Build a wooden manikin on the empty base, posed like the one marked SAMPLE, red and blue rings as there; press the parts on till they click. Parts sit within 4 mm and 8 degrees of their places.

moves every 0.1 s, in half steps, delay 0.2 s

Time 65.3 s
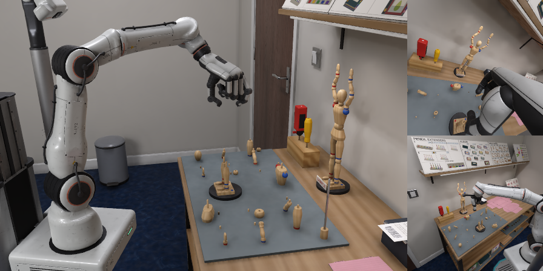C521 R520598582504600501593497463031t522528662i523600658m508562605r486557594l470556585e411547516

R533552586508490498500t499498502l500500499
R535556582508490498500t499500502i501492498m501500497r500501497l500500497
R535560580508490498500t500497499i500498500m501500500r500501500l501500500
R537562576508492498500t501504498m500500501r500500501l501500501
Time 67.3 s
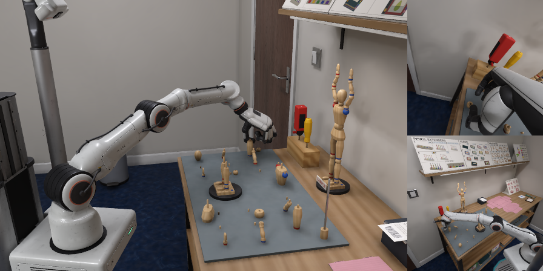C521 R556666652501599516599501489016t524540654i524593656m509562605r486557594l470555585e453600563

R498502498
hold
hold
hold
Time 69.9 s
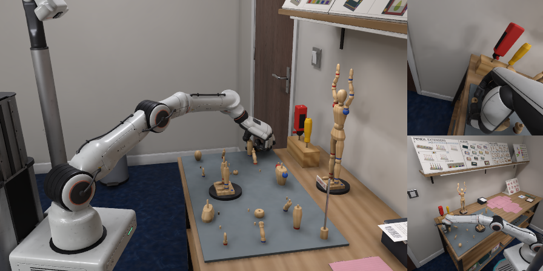C521 R556674652502598517599500489006t524546654i526585657m509562605r486557594l470555585e453600563

Rt500499500i500499499
Rt500501499i500498498m500500499r500500498l500500498
Rt501504498i501496497m500500496r500500496l501500496
Rt501506498i501495498m500500495r500500496l501501496
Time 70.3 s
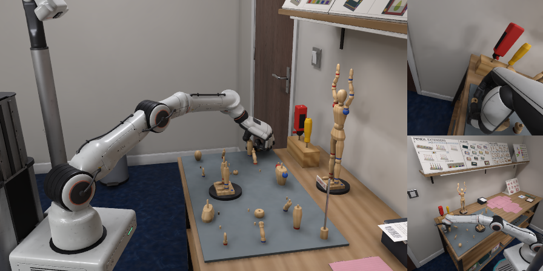C521 R556674652502598517599500489004t524546655i525583657m509561605r486557594l470555585e453600563

Rm500500495r500500496l501501496
R498494498t500506498i501495498m500500495r500500496l501501496
R498490498i501494498m500500496r500500496
R498482498m500500496r500501496l500501497
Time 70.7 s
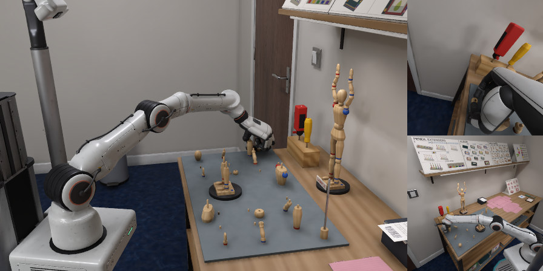C521 R556674652502598517599500489003t525548654i526582656m509562599r486557588l470556580e453600563

R498476498m500500496r499501496l500501497
R498472498m500500496r499501496l500501497
R498472498m500501496r499501496l500501497
R496478498
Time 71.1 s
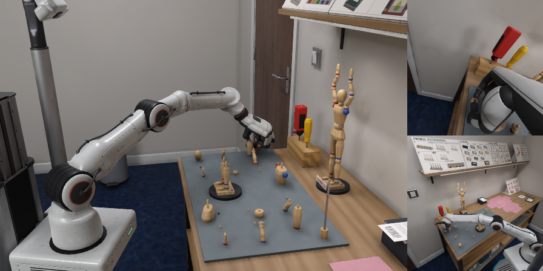C521 R556670652502598517599500489002t525548654i526582657m509562593r486558583l470558575e452599563

R496484498m500502498r500502498l500501498
hold
hold
R498498498
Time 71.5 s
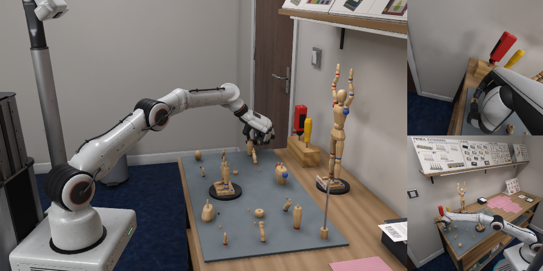C521 R556666652502598517599500489003t525548654i526582657m509564590r486560580l469559572e452599563

hold
R498496498
R498486498
R496472496500496500500
R494452488500494500500
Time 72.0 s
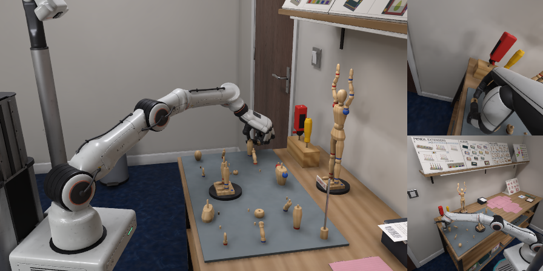C521 R556666652502598517599500489003t525548654i526582657m509564589r486560580l469559572e452599563

R490438478500492500500
R482430462500488500500
R472430446500484502500
R465438430500482502500
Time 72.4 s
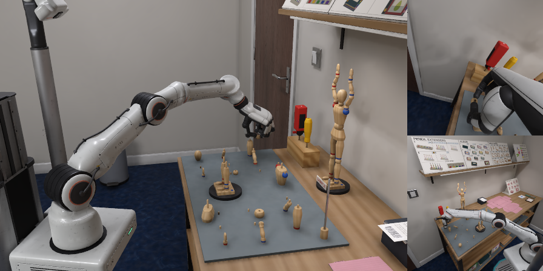C521 R555656649501598517600500494003t525548654i526582657m509564589r486560580l469559572e451592560

R461446420498482502500
R459458414498480504500
R455464410498476504500
R455472404498474504500
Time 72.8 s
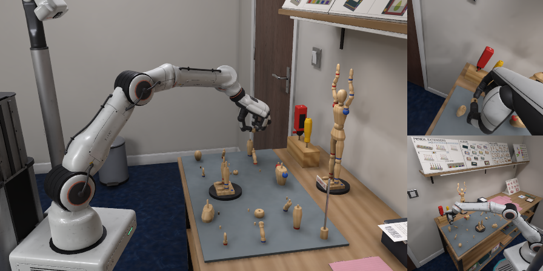C521 R547643634498599517600501508003t525548654i526582657m509564589r486560580l469559572e443571546

R455476406498476504500
R455480404498474504500
R453482404498474504500
R453488406498474504500
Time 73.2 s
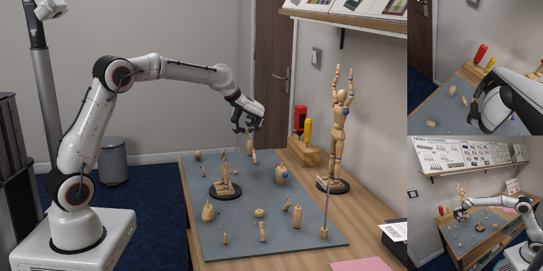C521 R538638614493599515596502527003t525548654i526582657m509564589r486560580l469559572e432556530

R453490404498474504500
R455492406498476506500
R455492406498478506500
R459496412498480504500
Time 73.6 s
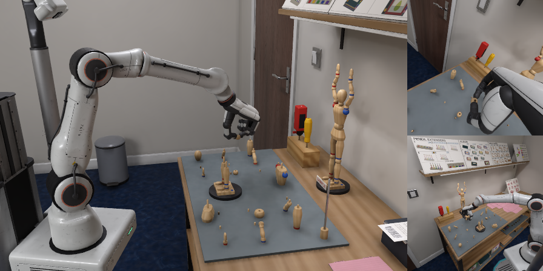C521 R527635592490599513589503545003t525548654i526582657m509564589r486560580l469559572e420549516

R461498418498482504500
R465500430496486504500
R472500440496488504500
R478504454498490504500
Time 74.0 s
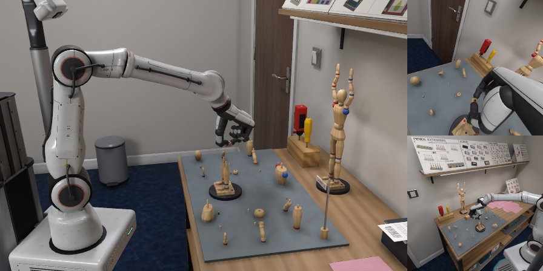C521 R518635574487599511582504557003t525548654i526582657m509564589r486560580l469559572e410546507

R484508466498490502500
R492512480
R498514492
hold
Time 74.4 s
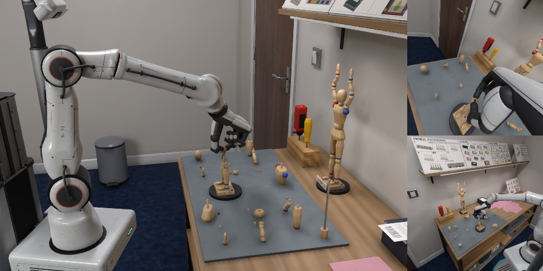C521 R514636565486599509578505563003t525548654i526582657m509564589r486560580l469559572e405545505

R498504498
R498498498500500502500
hold
hold
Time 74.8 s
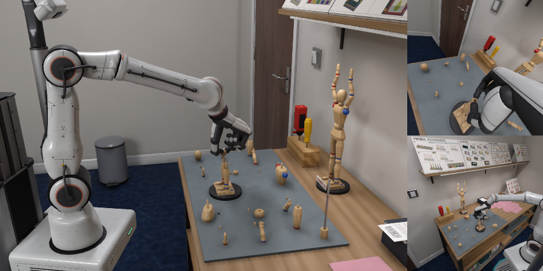C521 R514638564485599508578506563003t525548654i526582657m509564589r486560580l469559572e406545505

R500502500
R500506500
R498508500
R498508500
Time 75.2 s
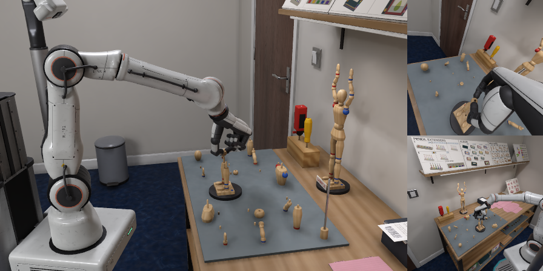C521 R514639565484598508578507563003t525548654i526582657m509564589r486560580l469559572e406545505

R498508498
R498508498
R500504498500500498500
hold
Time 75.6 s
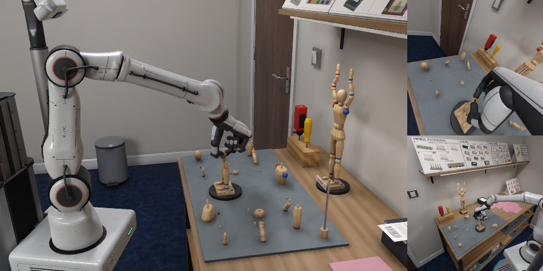C521 R514641565484598508577507563003t525548654i526582657m509564589r486560580l469559572e407545505

hold
R498502498
R498506498
R498512498
R498514498
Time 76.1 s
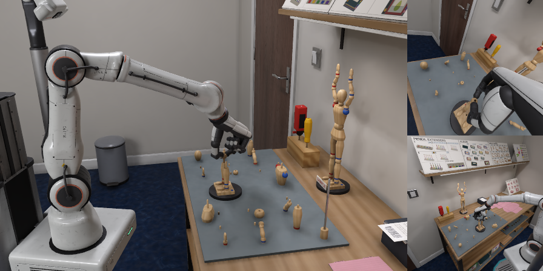C521 R514642565485599508577507563003t525548654i526582657m509564589r486560580l469559572e407545505

R498514498
R498512500
R500510500
R500504498t501504498i501496498r500501500
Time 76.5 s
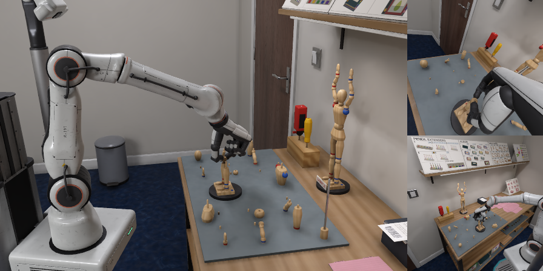C521 R514645565485599508577507563003t525548654i526582657m509564589r486560580l469559572e408545505

Rt500502499i500499499
R498498498t500499500i500501500r500499500
Rt500498500i500501500r500499500
Rt500498500i500502500
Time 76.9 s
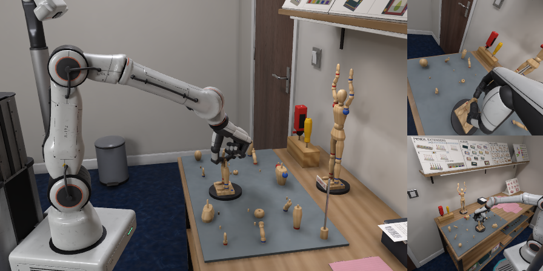C521 R514646565485599508577507563004t525548654i526582657m509564589r486561580l469559572e409545506

Rt500497500i500503500
Rt500495500i499507500m500499502r500500502l500499502
Rt500494500i499508499m500499508r500499503l501496504
Rt500496501i499506500m500497510r500498508l500499506
